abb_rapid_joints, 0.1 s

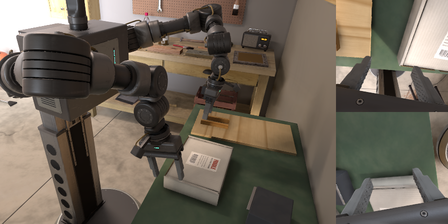R joints 114 25 -117 121 -65 -4 89, 506 -177 1012, 26 2 -97, -96 -7 -26, 70. L joints 110 34 -112 109 -68 19 -10, 492 211 1015, -8 -14 -99, 9 -99 14, 70. Torso joints 763. Base. Camera 726 -652 1525, -38 78 -50, 89 45 4
T_ROB_R: MoveAbsJ [114.1,24.9,-117.0,120.6,-64.9,-4.3,88.9], vmax, fine, tool0;
T_ROB_R: g_MoveTo 70.0;
T_ROB_L: MoveAbsJ [109.6,34.0,-111.5,108.8,-68.2,18.6,-10.3], vmax, fine, tool0;
T_ROB_L: g_MoveTo 70.4;
Set_torso [762.6];
Set_base [0.0,0.0,0.0];

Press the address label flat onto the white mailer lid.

Stop;
